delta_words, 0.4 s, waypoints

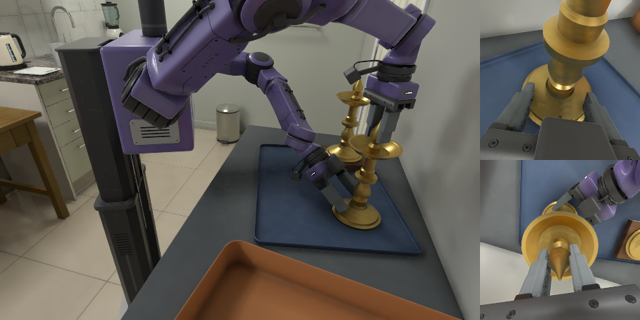R 309 264 575, 1 100 0, -26 0 97, 29. L 291 461 592, 58 58 -58, -71 1 -70, 72. Base. Camera 1351, 0 50 87, 100 -1 0

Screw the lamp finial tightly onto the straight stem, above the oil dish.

R left 1 cw 56 tipleft 1 close 10 L right 1 down 6 tipaway 0 close 1 B500500500
